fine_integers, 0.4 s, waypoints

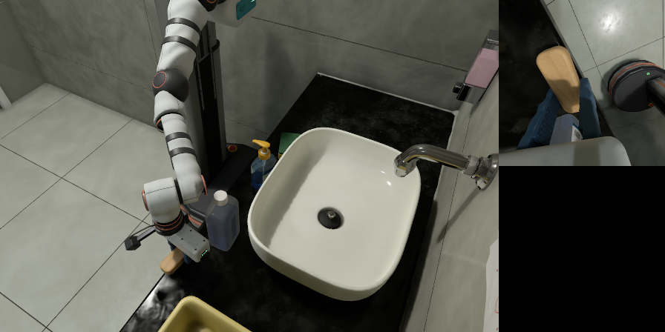R 272 -617 764, 0 0 -100, -99 15 0, 35. Camera 636 -900 1534, -33 58 -74, 87 49 0
27150,-61686,76413,20421,-23802,7,3493

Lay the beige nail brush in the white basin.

36207,-61753,88670,20551,-22448,3088,2169
